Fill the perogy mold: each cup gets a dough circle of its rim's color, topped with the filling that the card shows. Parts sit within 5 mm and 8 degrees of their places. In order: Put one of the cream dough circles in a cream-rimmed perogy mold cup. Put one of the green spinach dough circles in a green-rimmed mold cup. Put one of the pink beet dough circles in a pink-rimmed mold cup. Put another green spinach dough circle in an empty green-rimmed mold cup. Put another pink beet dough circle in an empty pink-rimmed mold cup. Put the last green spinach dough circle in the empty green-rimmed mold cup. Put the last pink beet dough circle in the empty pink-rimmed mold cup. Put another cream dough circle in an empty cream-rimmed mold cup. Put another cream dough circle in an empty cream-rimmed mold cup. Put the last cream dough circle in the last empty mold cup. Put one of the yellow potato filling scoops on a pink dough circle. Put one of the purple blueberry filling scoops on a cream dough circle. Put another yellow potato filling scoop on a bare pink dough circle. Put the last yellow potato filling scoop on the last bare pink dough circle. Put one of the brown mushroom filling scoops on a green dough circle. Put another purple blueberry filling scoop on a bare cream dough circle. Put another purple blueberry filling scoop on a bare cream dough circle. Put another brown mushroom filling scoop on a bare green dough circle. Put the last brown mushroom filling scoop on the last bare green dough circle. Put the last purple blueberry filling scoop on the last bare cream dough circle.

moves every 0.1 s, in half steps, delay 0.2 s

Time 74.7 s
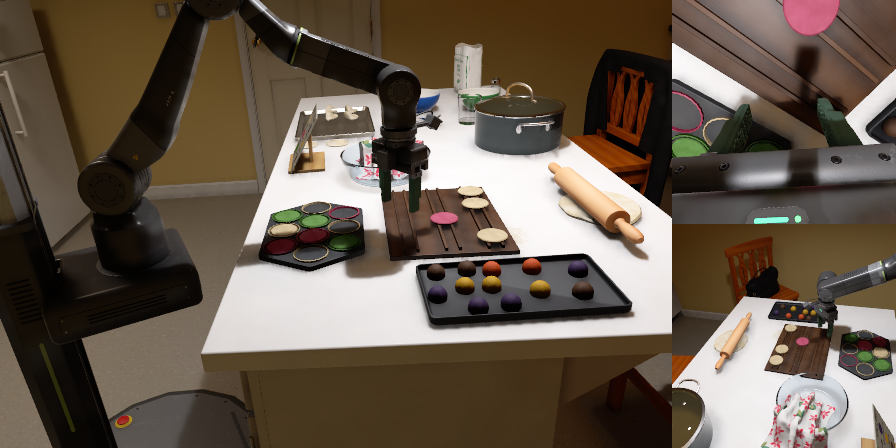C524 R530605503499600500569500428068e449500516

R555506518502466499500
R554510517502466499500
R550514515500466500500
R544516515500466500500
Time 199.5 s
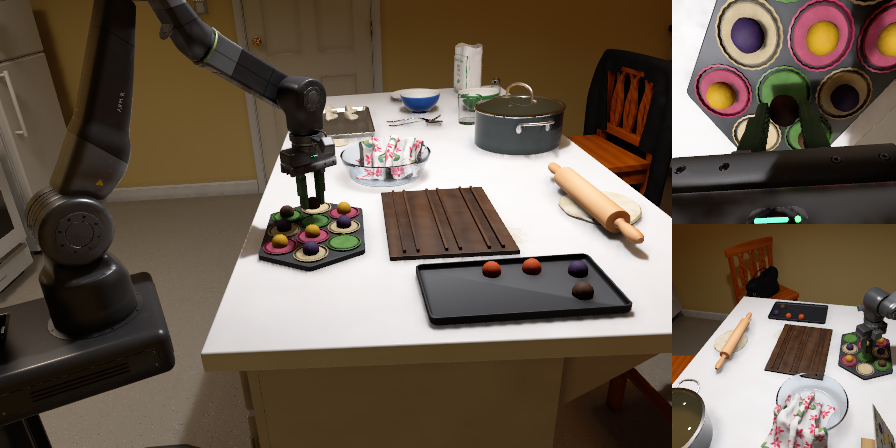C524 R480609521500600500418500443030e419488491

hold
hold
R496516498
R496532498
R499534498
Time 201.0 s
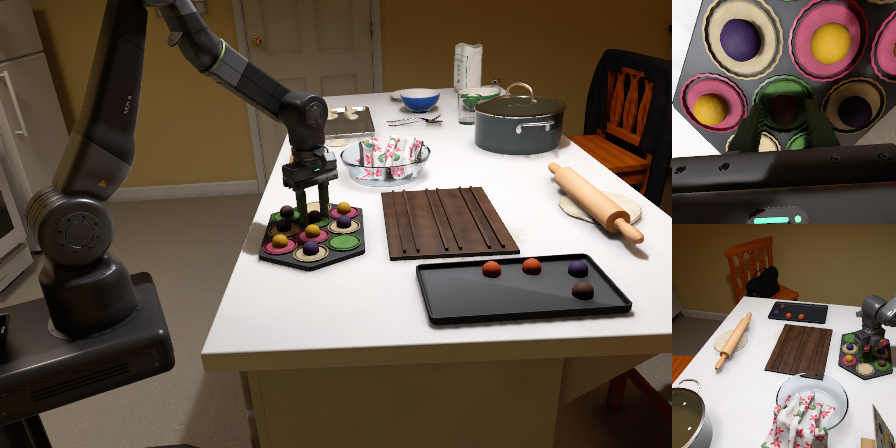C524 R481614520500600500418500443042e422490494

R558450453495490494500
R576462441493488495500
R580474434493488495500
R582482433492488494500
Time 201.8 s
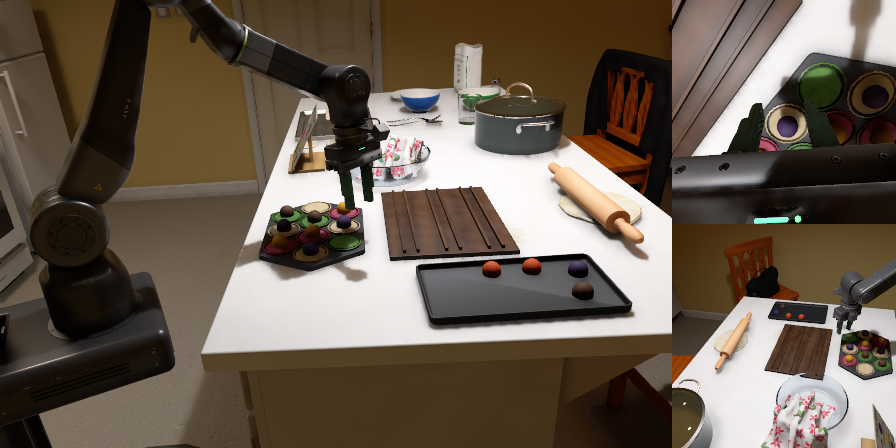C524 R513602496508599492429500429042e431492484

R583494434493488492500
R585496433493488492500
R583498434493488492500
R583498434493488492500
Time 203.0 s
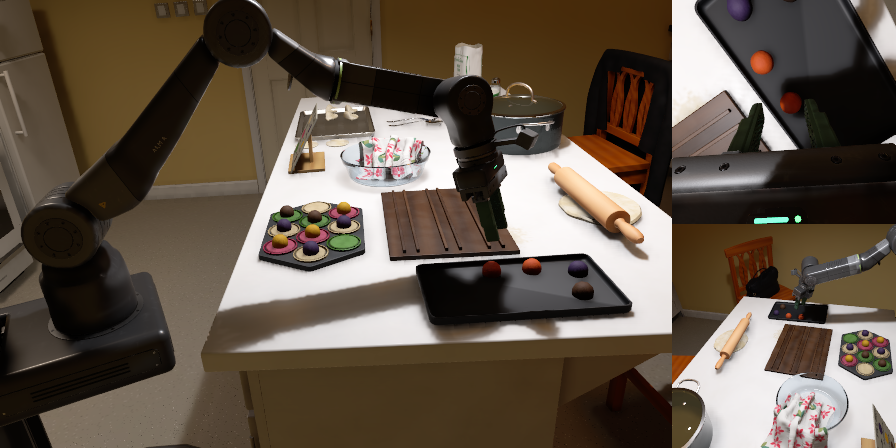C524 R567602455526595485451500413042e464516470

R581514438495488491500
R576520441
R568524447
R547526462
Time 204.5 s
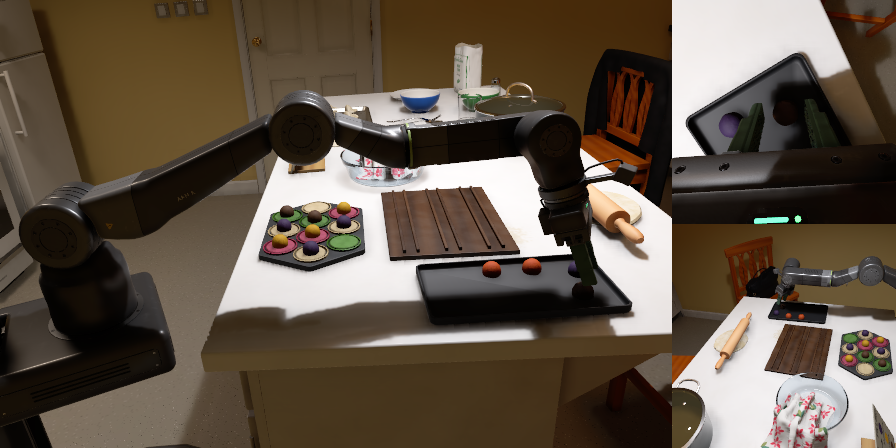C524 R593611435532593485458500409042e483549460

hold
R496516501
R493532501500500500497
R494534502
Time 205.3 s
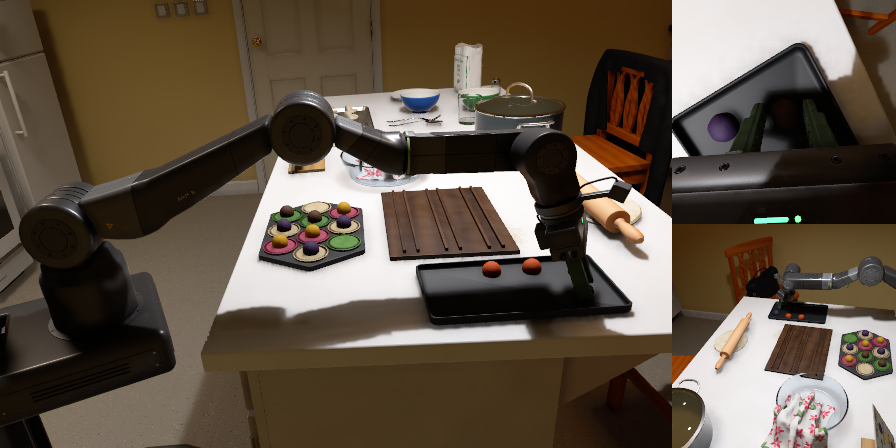C524 R592619436532593485457500410036e483550460

hold
R497498500499500498497
R496498501
hold
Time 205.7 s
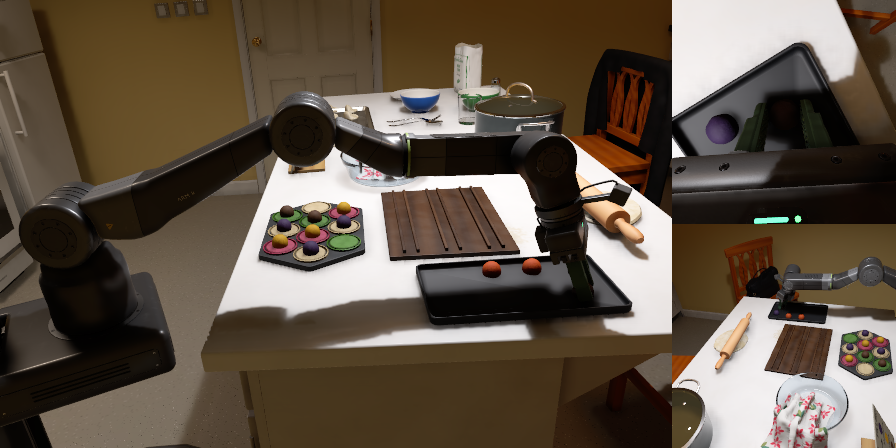C524 R593619436533593485457500410031e483550460

hold
hold
R497476500
R493454504
R472434516
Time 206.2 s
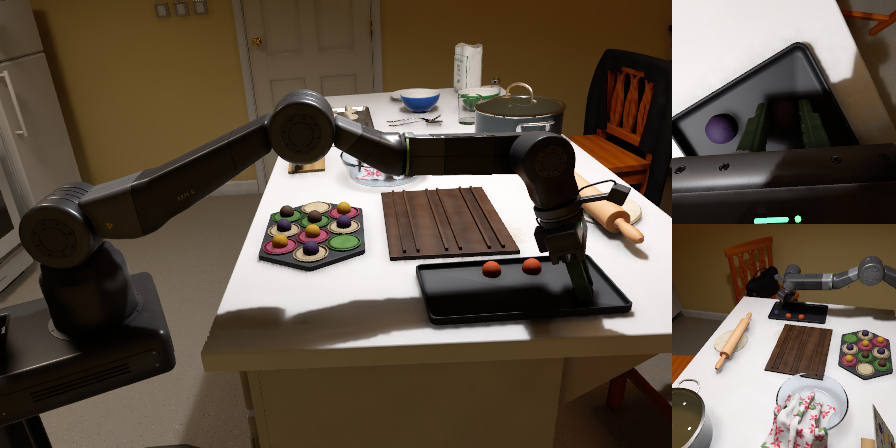C524 R592618436533593485457500410030e483549460

R448430531
R427440544
R417460550
R412472551
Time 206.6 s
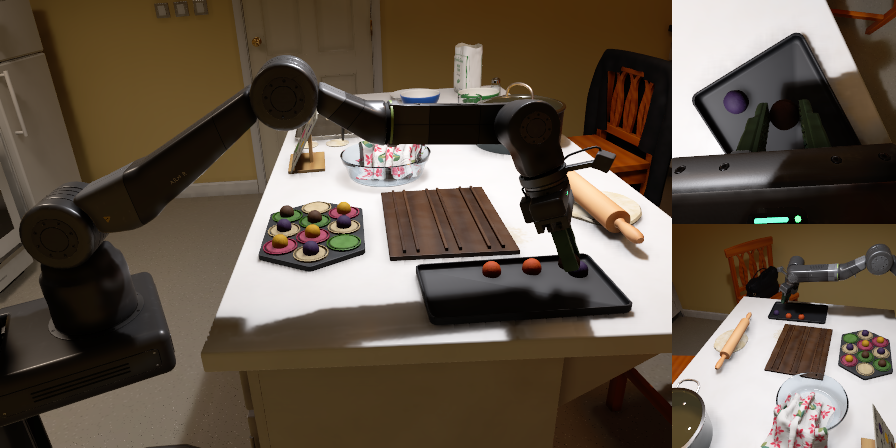C524 R580604443533593485457500410030e474529463

R411478553
R409484554
R408488555
R406490554
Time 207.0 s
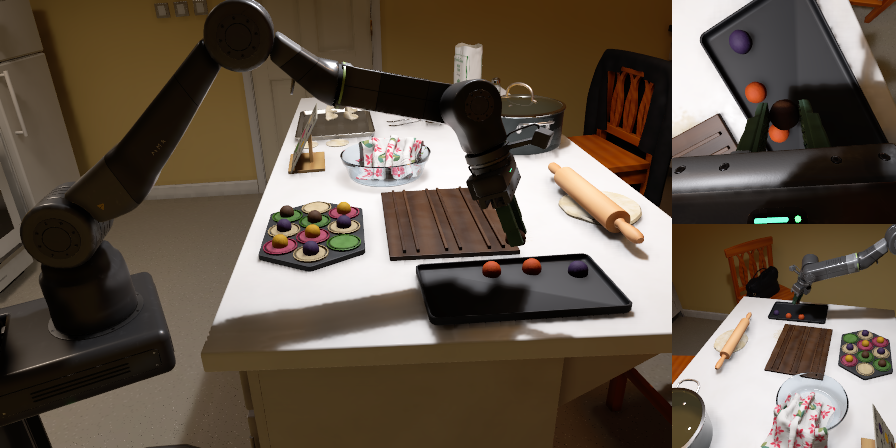C524 R564600453533593485457500410030e459510469

R406492554
R409494554
R409498554
R409500554
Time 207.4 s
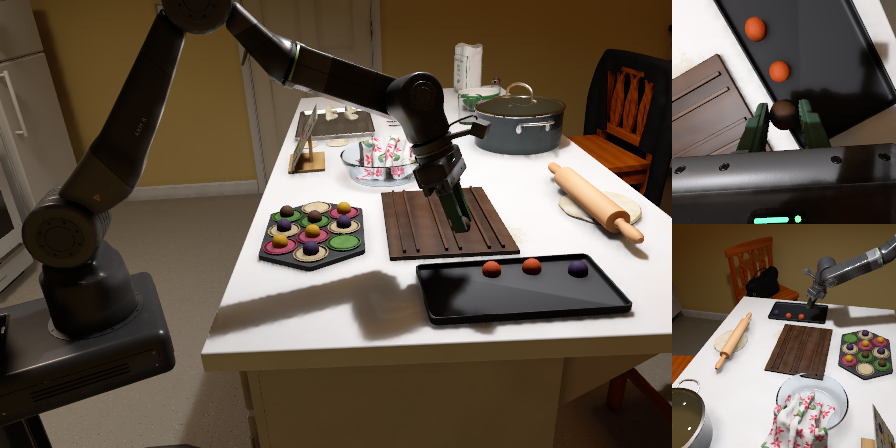C524 R544598464533593485457500410030e444498473

R409502554
R409504554
R409508554
R411512553
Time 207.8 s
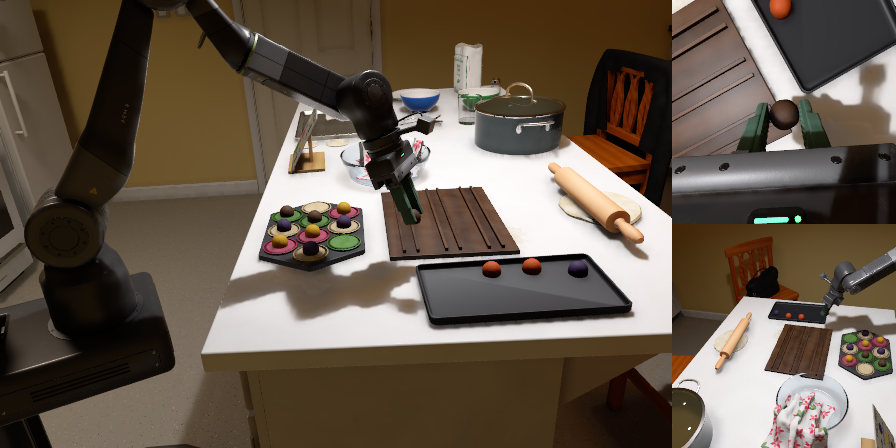C524 R524599476533593484457500410030e431490477

R412516551
R415520549
R424526544
R445528531501498502500
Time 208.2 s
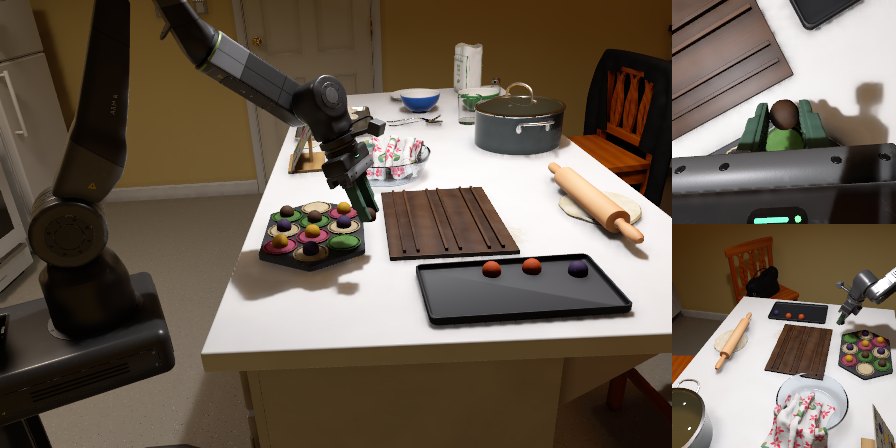C524 R503603488533593484457500410030e421486480

R467526517
R485516507
hold
hold
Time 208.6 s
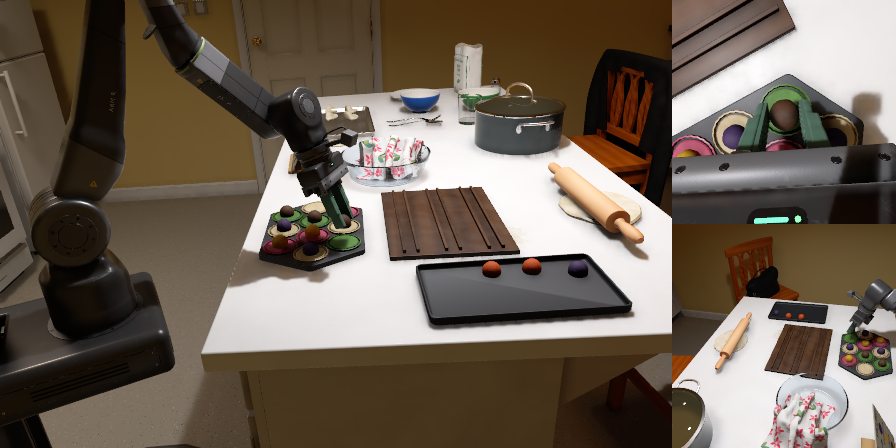C524 R497608492533593485458500409030e419486483

hold
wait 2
R500500497
hold
hold
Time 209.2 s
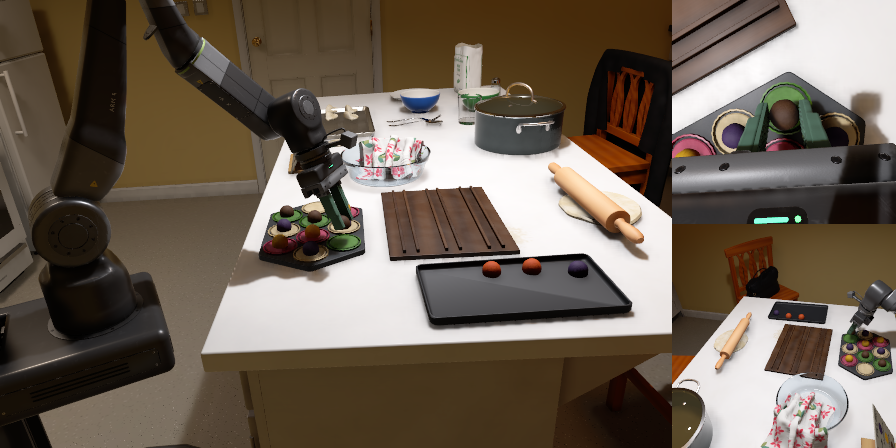C524 R497608492533593485458500409030e419486483

hold
R499516498
R499532498
R497534500
R497526500500500500511
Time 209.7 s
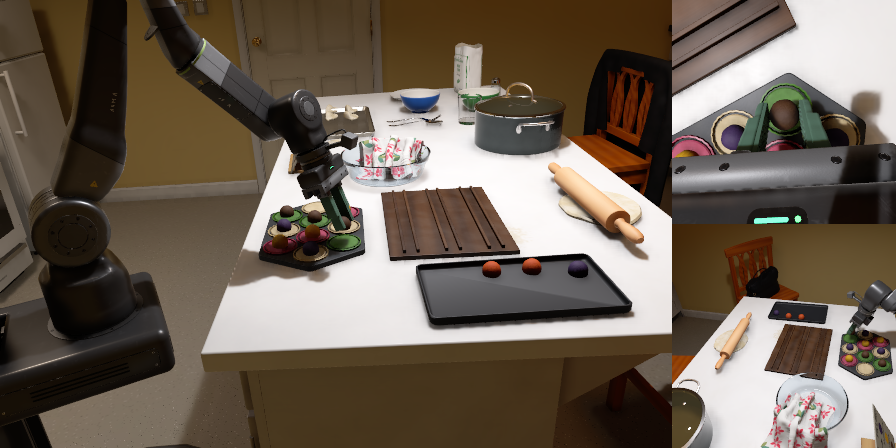C524 R497611492532593485458500409030e422487484

R497516500
R499506498
hold
hold
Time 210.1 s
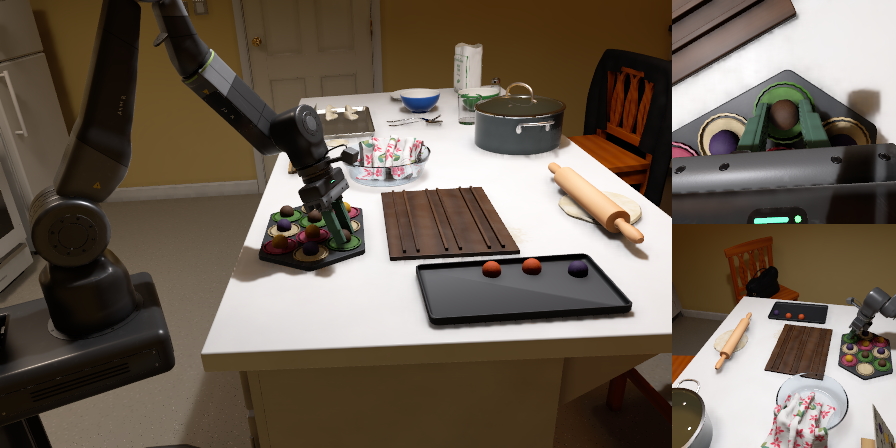C524 R497616492532593485458500409041e425489485

hold
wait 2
R498476501
R506452498
R534442484499498498500
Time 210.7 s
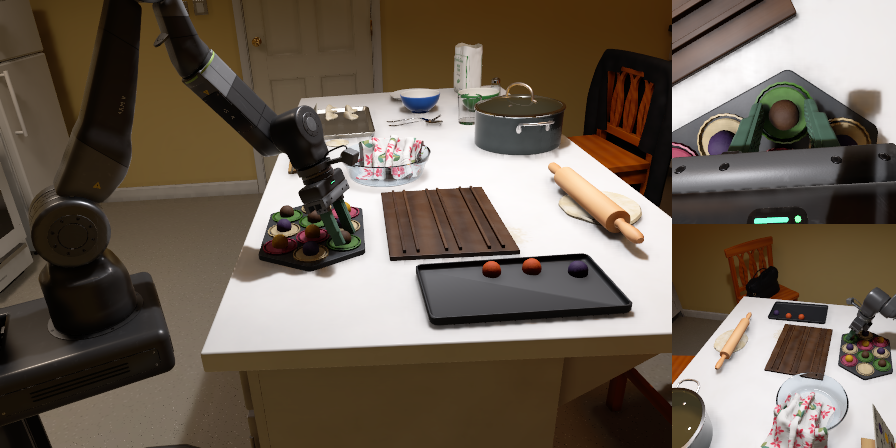C524 R497614492532593485458500409041e424488485

R567448471499496498500
R589460463500496497500
R600472459500494497500
R601482458499494498500
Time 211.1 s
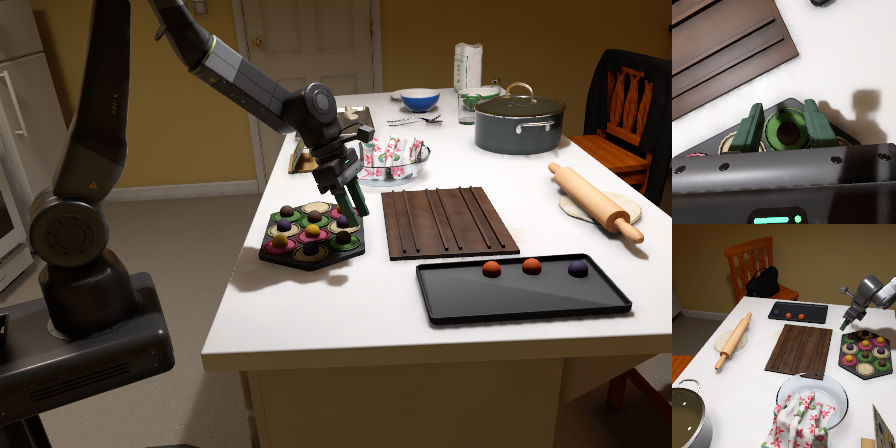C524 R513603486534593486461500408041e424487480

R601488458499494498500
R601492458499494498500
R601492458500496497500
R601494458499496496500
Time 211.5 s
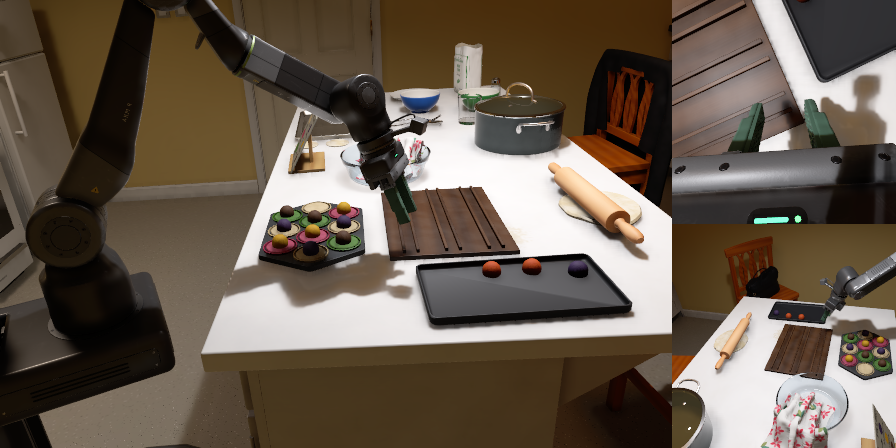C524 R533601478535593487465500406041e437494478

R600498459497494497500
R600502459499494498500
R601502458500494497500
R601504458499494496500
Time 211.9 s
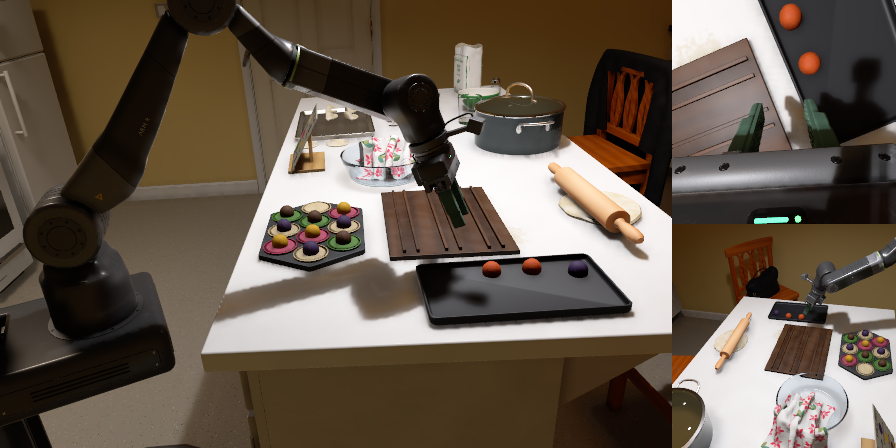C524 R558601468537592488469500405041e452504475

R600508459499494496500
R598512461500494497500
R598516461500496497500
R592522463
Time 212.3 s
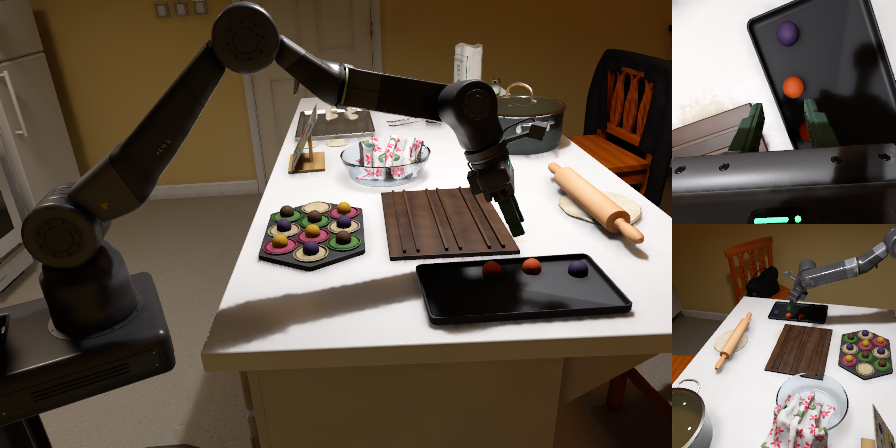C524 R581603459538592490473500404041e468521471

R582528467
R557528477
R534524487
R515510495
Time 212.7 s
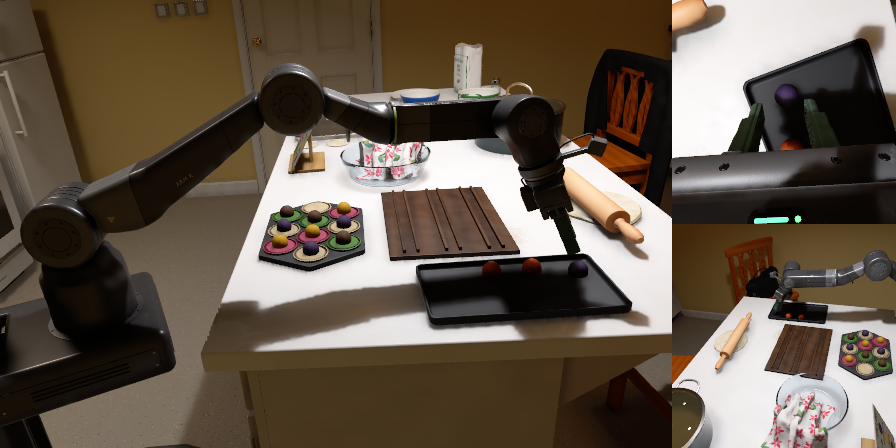C524 R596609453539592490474500404041e481545468

hold
hold
hold
hold
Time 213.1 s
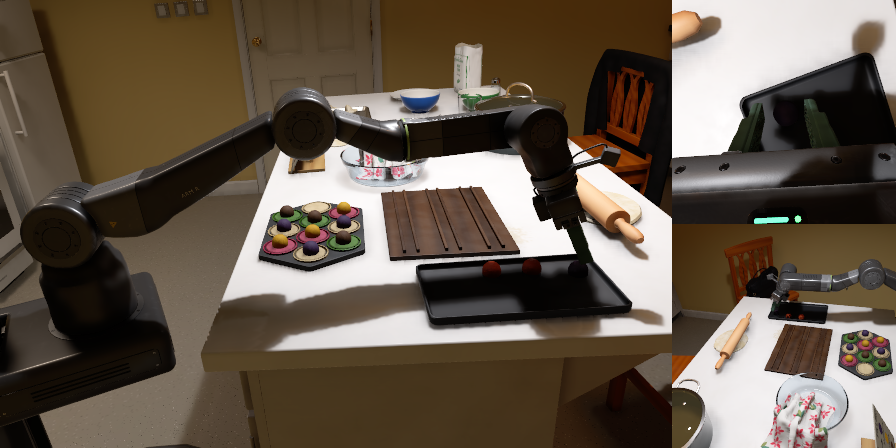C524 R598611452539591490474500404041e483550468

hold
R497496503
hold
R497496503
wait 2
R496516501
R494532500500498500497
R496536498
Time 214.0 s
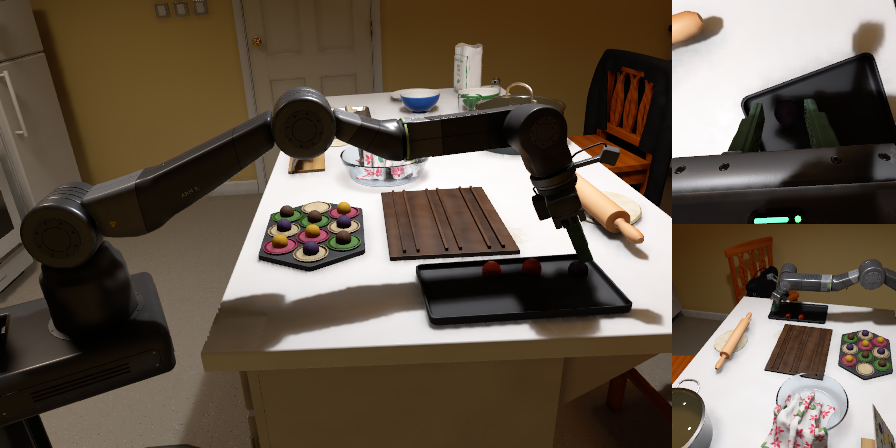C524 R598612453539591490474500404041e483550468

R497526500
R496514501
R496504501500500500497
hold
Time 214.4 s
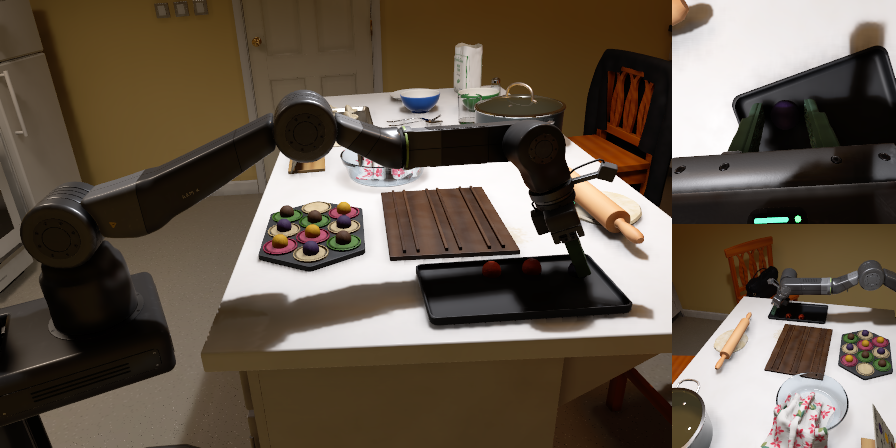C524 R598619452539591490474500403038e483551468

R498498501499500498497
R498498501
R497498503500500500497
hold
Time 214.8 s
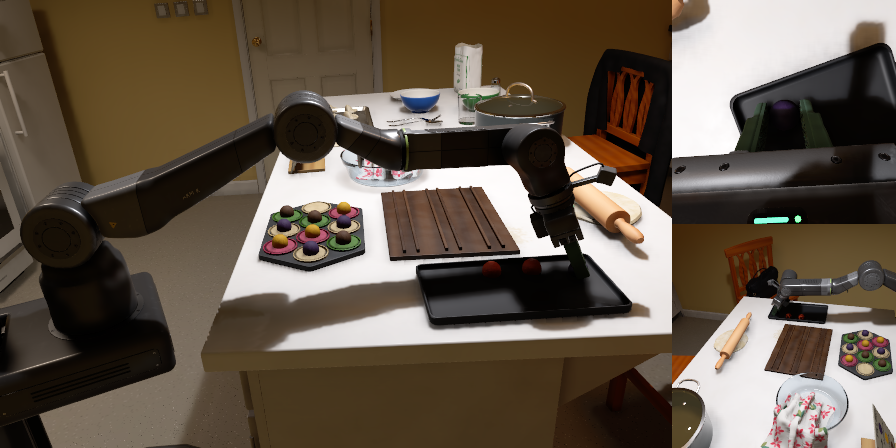C524 R598619452540591489474500403032e483551468

hold
hold
R497474500
R493450504
R469434522
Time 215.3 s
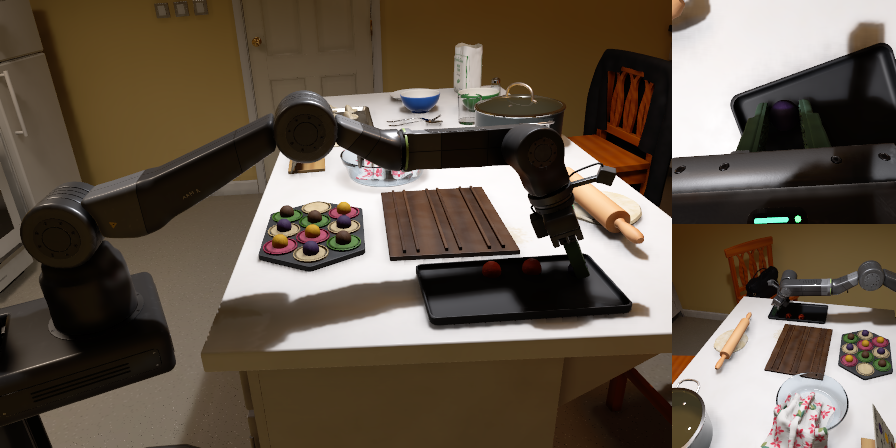C524 R598619453539591490474500403030e483551468

R440438544
R423446558
R414462563
R411474565
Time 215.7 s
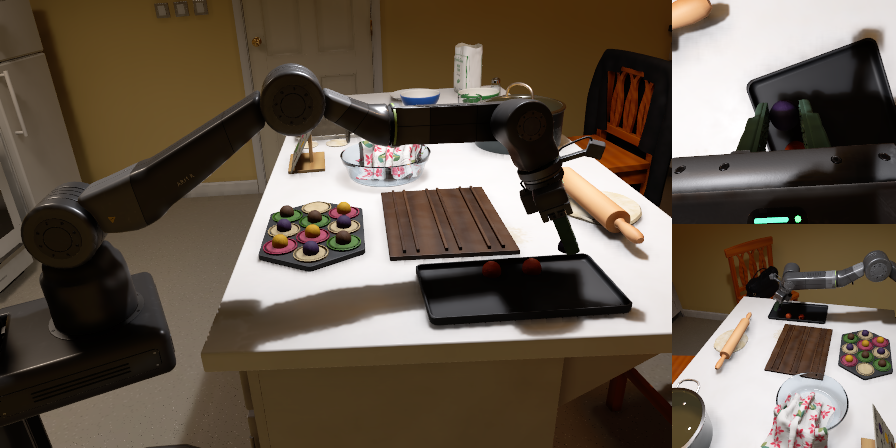C524 R589606459540591490474500403030e474530472

R410480567
R410484567
R411486568
R411488568
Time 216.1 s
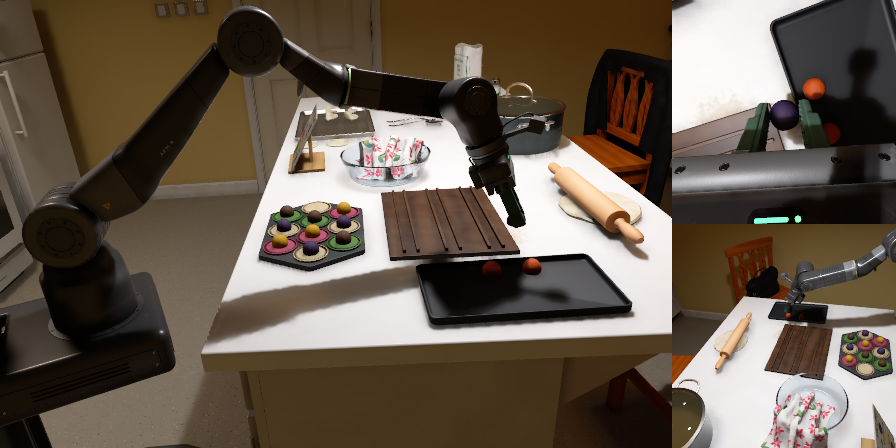C524 R570601473540591490474500403030e459512478

R410492567
R410494567
R410494567
R410496567
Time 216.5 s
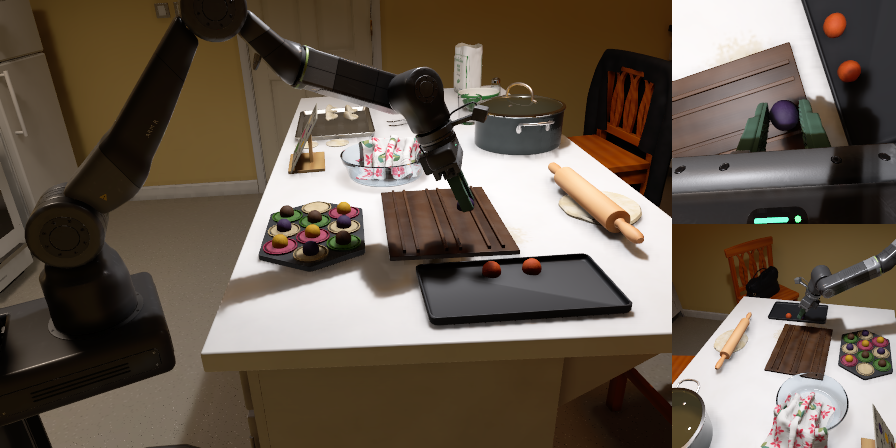C524 R551599487540591489474500403030e445501483

R410498567
R410500567
R410500567
R413502567
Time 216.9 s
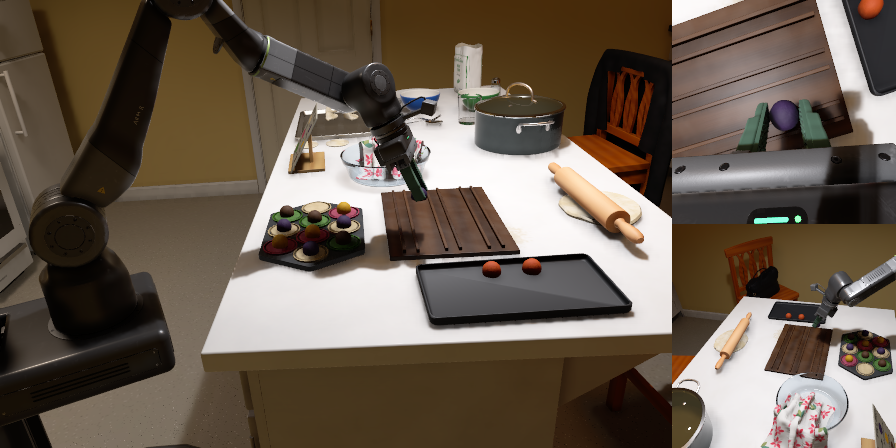C524 R531598502540591489474500403030e433493488

R411504565
R411506565
R411508565
R411512565
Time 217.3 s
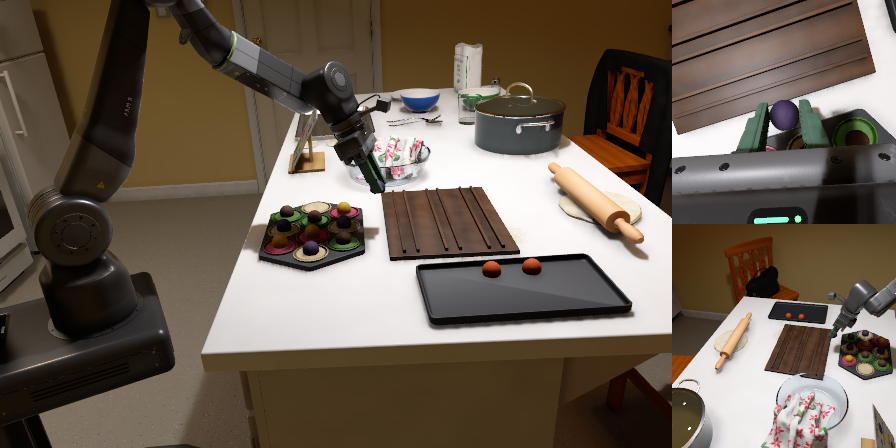C524 R512599517540591489474500403030e422489492

R413516564
R417520560
R426524555
R444526540
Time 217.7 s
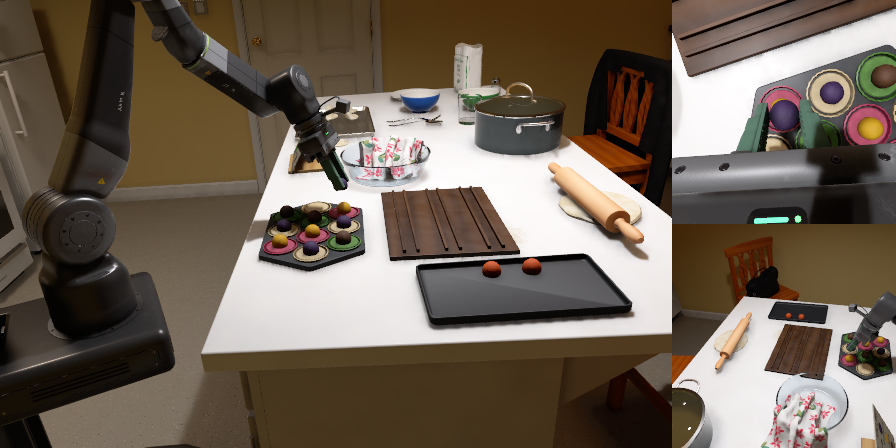C524 R493602531540591489474500403030e413488498

R465524524
R484516509
hold
hold
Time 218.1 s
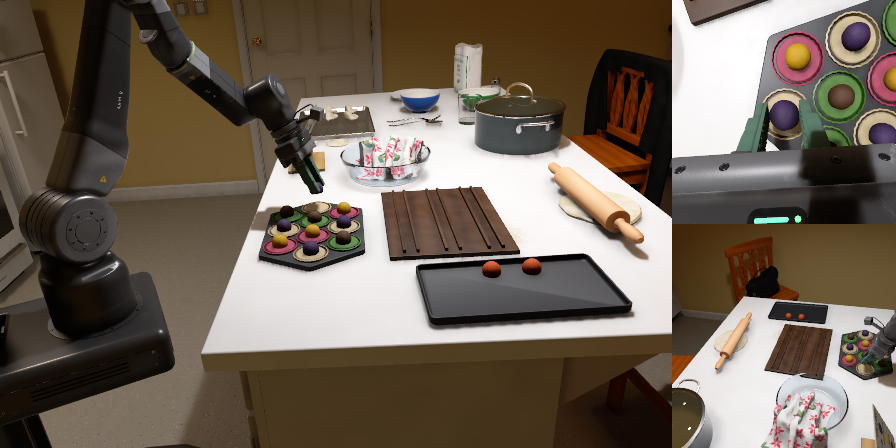C524 R482608539539591489474500403030e411489502

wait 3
R500498497
hold
R499500496
hold
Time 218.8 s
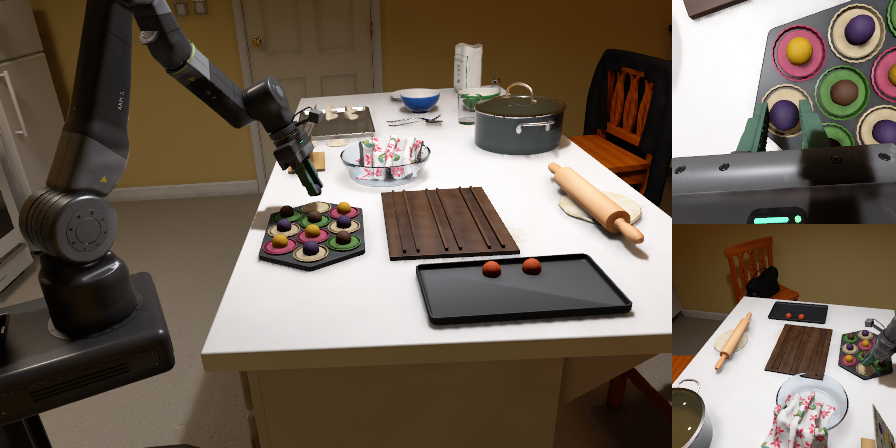C524 R482608539539591490474500403030e411489502

R500498497
hold
R499508498
R496524498
R497532500
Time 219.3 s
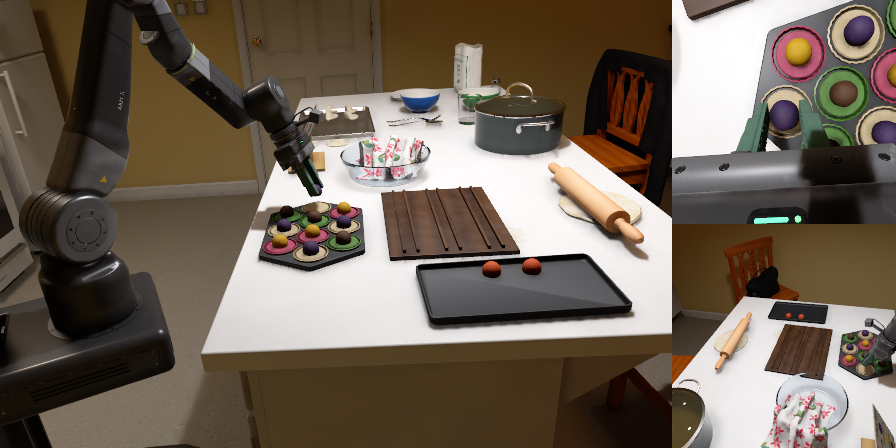C524 R482610539539591490474500403030e412490503

R497530500
R497522497500500500511
R497510497
R499502498
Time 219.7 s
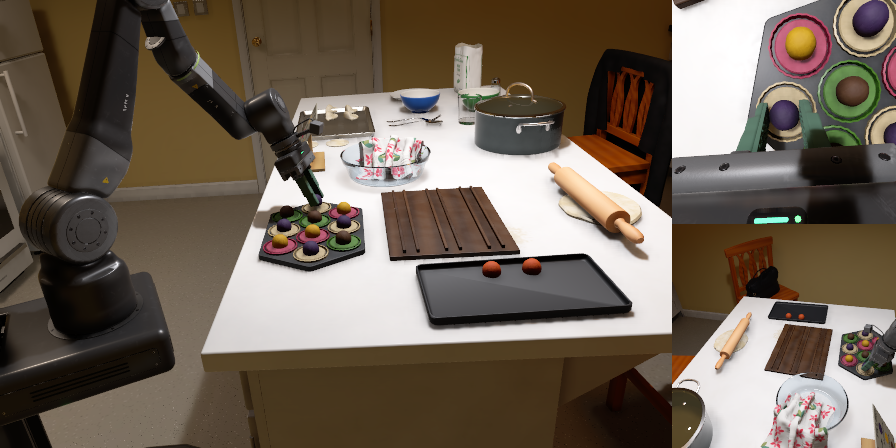C524 R482615539539591489474500403030e414492506

hold
hold
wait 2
R499480498
R499458498500500500540
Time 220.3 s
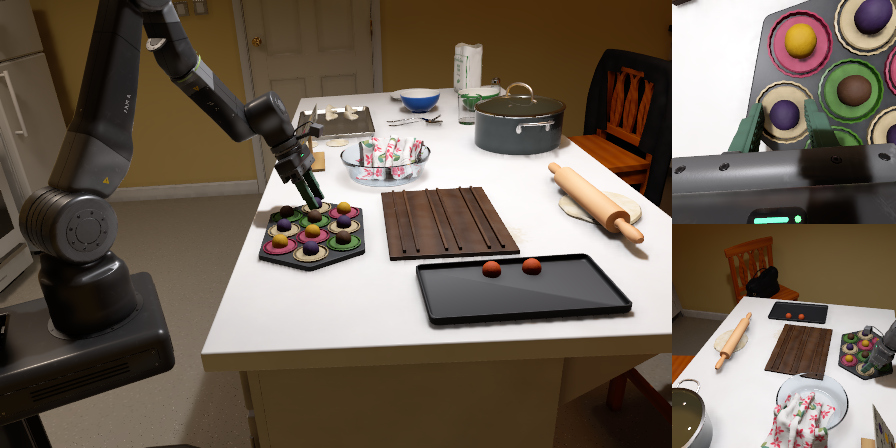C524 R482616539539591489474500403041e415492506

R496434495502500509540
R492418497504500517540
R486412493507500520540
R481412487505500522540
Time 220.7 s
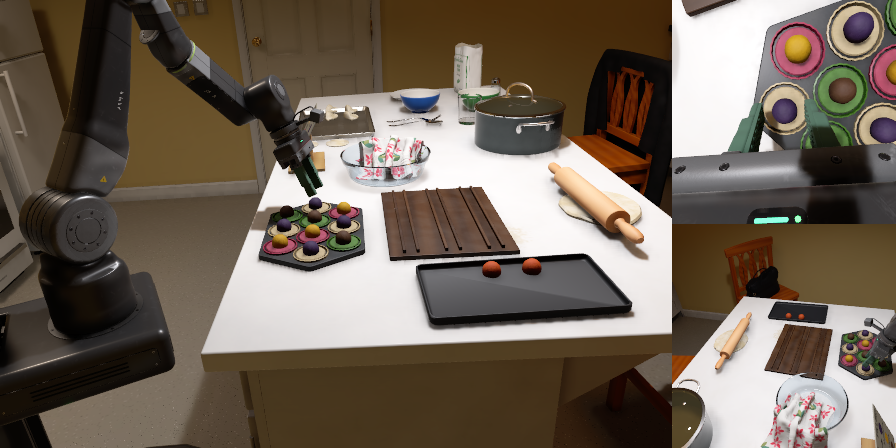C524 R481603539533594491474500403054e410487499

R473416478505500522535
R466422469505502522500
R455436460505502522500
R452452457505500522500
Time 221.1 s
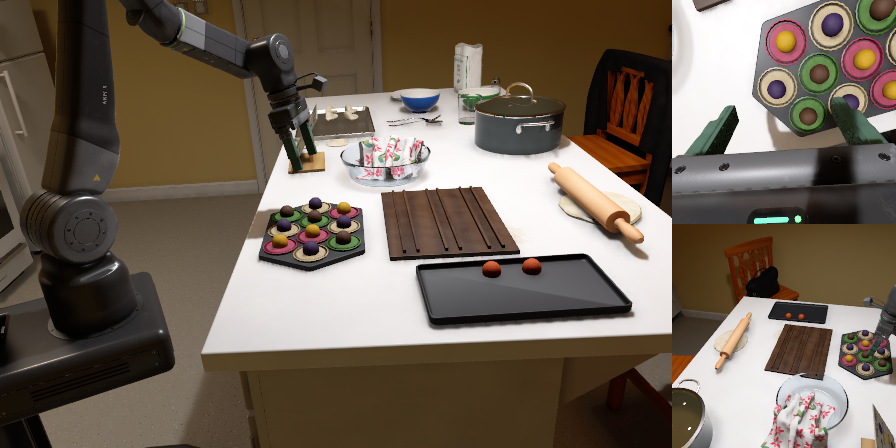C524 R476585534518598495474500403110e403482487

R458472463505500522500
R468488472504500520500
R481498484503500513500
hold
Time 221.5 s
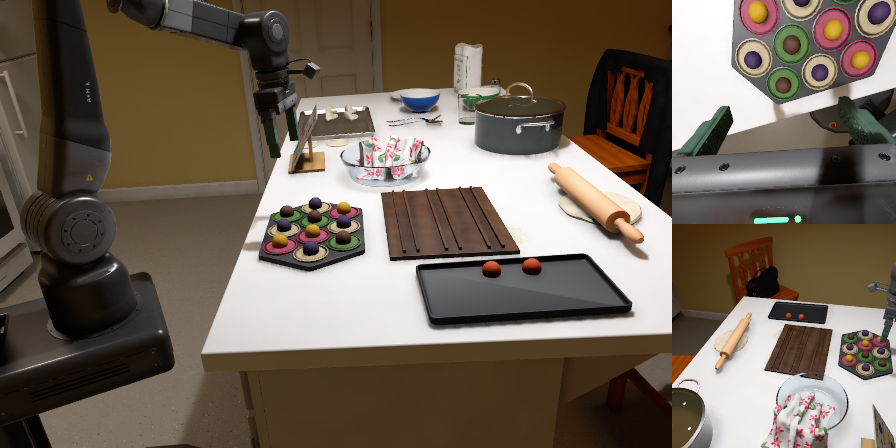C524 R467578527502600500474500403110e398479479

hold
hold
hold
hold
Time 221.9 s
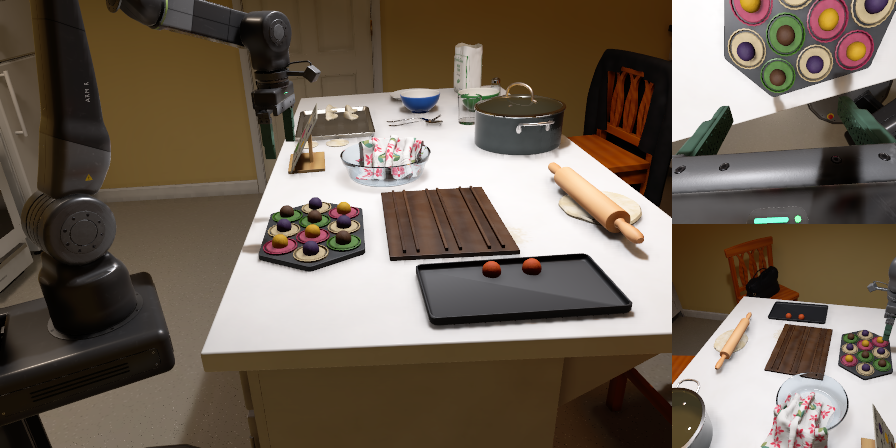C524 R466578526500600500474500403110e398479478

hold
hold
hold
hold
